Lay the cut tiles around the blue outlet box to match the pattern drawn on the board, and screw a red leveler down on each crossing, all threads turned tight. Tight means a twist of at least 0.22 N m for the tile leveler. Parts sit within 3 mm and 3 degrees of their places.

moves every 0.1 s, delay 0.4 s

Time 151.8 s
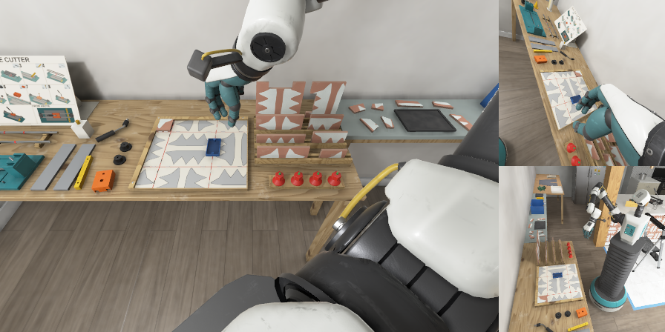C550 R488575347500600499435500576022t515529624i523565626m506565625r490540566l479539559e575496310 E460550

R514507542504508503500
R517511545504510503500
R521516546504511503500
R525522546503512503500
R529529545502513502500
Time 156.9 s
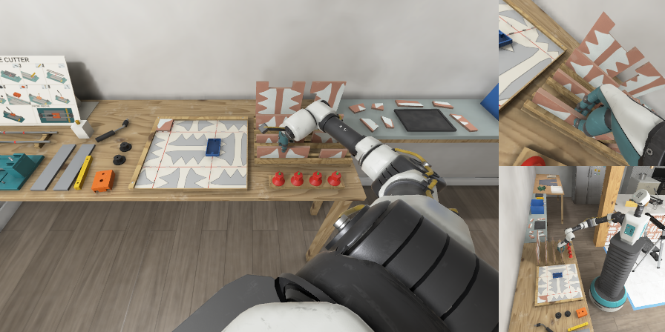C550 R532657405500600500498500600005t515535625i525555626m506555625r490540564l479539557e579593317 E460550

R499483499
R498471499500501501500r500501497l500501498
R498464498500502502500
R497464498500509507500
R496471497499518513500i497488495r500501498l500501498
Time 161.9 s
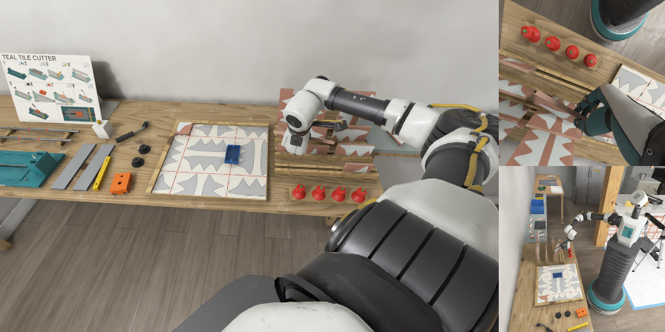C550 R544632392528550582484586452005t515535625i524554626m505555625r490543556l478542551e592567318 E460550

B551496537
B550496535
B547496533
Rt504523491m500493497 B543497531
B538497528
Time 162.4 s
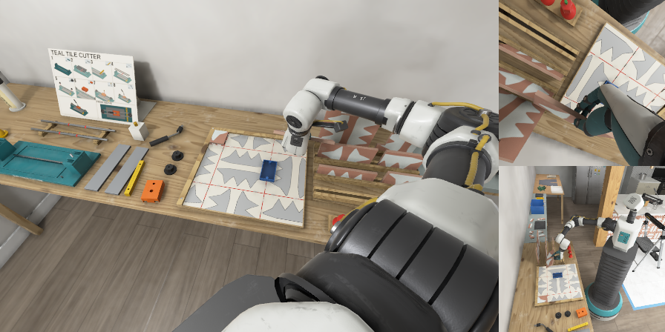C550 R545632391528550582484586452005t515535625i524554626m505555625r490543556l478542551e593566316 E460550

B533498524
B527498519
B520498514
B513498509
hold
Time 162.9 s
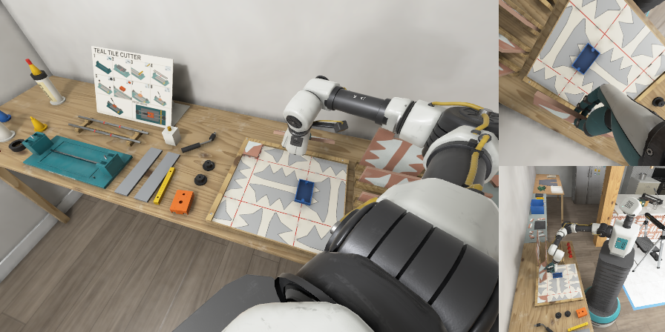C550 R545632391528550582484586452005t514535625i524554626m505555625r490543556l478542551e592566317 E460550

hold
hold
hold
hold
hold
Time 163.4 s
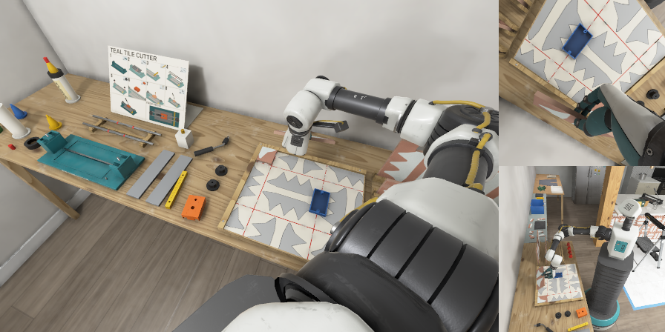C550 R545632391528551582484586452005t514535625i524554626m505555625r490543556l478542551e591565319 E460550

hold
hold
hold
hold
R501507500501501500500
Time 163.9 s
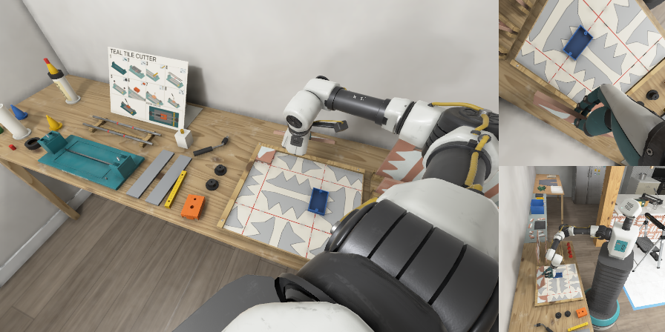C550 R545632391528550582484586452005t514535625i524554626m505556625r490543556l478542551e590566320 E460550

R502517501
R503529501501502500500
R502536500501502500500
R501540497501503500500
R499539495500502499500
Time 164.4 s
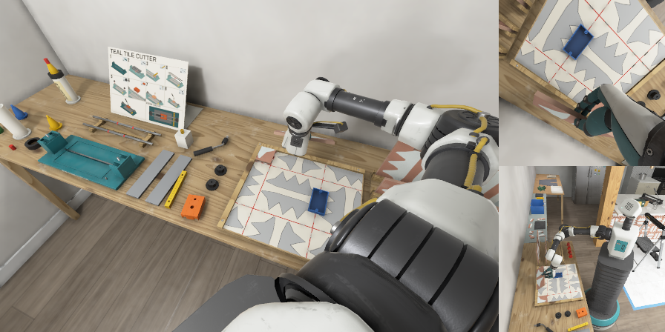C550 R545634392529550582483587453005t514535625i524554626m505556625r490543556l478542551e590567320 E460550

R497531494500502499500
R496523494
R497512496
hold
R500498499500500499500
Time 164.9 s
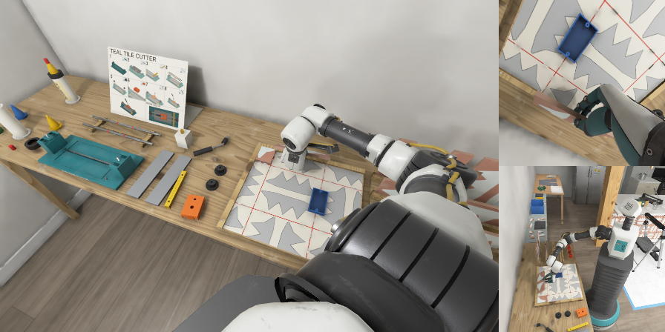C550 R546653391532550581482587453005t514535625i524554626m505556625r490543556l478542551e586586314 E460550

hold
R499497499500500500500
hold
hold
R500501502500498500500
